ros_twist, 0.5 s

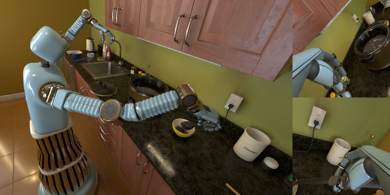R 589 -675 241, 10 16 -98, 82 -58 -1, 11, tips 17 74 126, 25 105 127, 6 97 125, -11 97 122, -27 99 105. L 530 311 419, 0 0 -100, -71 71 0, 46, tips 16 -58 127, 25 -120 127, 6 -121 127, -11 -121 123, -27 -124 106. Camera 25 -849 652, 58 63 -52, 78 -61 13

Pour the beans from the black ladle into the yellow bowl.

right_twist: {linear: {x: 0.056, y: 0.068, z: 0.057}, angular: {x: -0.61, y: 0.13, z: 0.32}}
right_gripper: {position: 0.000}
right_thumb: {thumb_x: 0.000, thumb_y: 0.000, thumb_z: 0.000}
right_index: {index_x: 0.000, index_y: 0.000, index_z: 0.000}
right_middle: {middle_x: 0.000, middle_y: 0.000, middle_z: 0.000}
right_ring: {ring_x: 0.000, ring_y: 0.000, ring_z: 0.000}
right_little: {little_x: 0.000, little_y: 0.000, little_z: 0.000}
left_twist: {linear: {x: 0.000, y: -0.001, z: 0.000}, angular: {x: 0.00, y: 0.00, z: 0.00}}
left_gripper: {position: 0.046}
left_thumb: {thumb_x: 0.000, thumb_y: 0.000, thumb_z: 0.000}
left_index: {index_x: 0.000, index_y: 0.000, index_z: 0.000}
left_middle: {middle_x: 0.000, middle_y: 0.000, middle_z: 0.000}
left_ring: {ring_x: 0.000, ring_y: 0.000, ring_z: 0.000}
left_little: {little_x: 0.000, little_y: 0.000, little_z: 0.000}
